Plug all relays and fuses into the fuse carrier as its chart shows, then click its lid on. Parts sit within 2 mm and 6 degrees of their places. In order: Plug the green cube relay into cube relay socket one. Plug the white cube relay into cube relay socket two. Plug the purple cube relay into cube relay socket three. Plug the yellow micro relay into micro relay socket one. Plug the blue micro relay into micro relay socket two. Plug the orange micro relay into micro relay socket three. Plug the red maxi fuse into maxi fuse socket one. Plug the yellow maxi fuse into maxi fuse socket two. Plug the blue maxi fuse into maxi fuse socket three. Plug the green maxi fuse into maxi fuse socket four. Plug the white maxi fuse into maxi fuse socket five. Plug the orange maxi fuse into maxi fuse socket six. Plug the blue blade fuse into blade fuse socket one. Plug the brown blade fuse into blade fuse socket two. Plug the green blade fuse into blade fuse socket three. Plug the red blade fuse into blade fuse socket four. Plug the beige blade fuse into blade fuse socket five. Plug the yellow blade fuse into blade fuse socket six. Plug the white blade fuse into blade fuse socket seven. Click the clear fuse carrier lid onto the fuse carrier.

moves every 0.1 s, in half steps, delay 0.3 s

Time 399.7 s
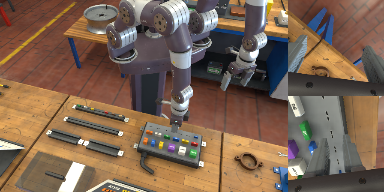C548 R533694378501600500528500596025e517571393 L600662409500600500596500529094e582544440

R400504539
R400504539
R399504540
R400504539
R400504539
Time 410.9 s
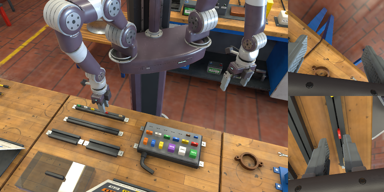C548 R445697407502600499528500596026e434572399 L600661409500600500596500529094e582544440

R407502533e451500557 Le498500501
R421502527
R438502520
R459500513
R477500508
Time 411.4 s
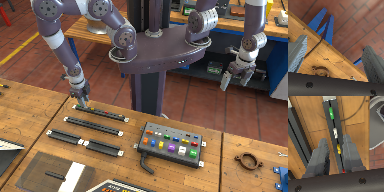C548 R422697416501600499529500596026e421571415 L600661409500600500596500529094e582544440

R489498504
R496498500
hold
hold
hold
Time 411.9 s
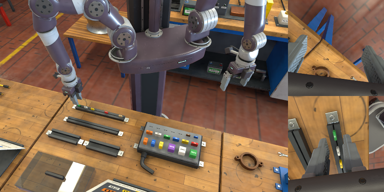C548 R414698418500600500528500596026e417571420 L600661409500600500596500529094e582544440

hold
R503498501
R504498500
hold
hold
hold
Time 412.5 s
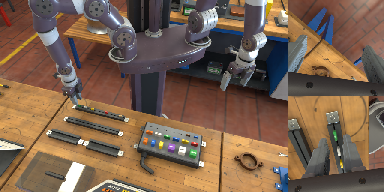C548 R414698418500600500529500596026e417571420 L600661409500600500596500529094e582544440

R500508500500500500497
R500520500
R500532500500500500495
R500536500500500500494
R503528501
R503516501
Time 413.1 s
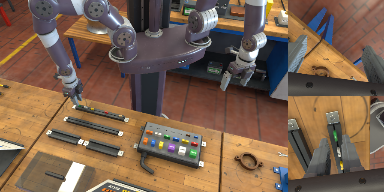C548 R414700418500600500528500596023e416574420 L600661409500600500596500529094e582544440

R501506502
hold
hold
R503498501500500500483
hold
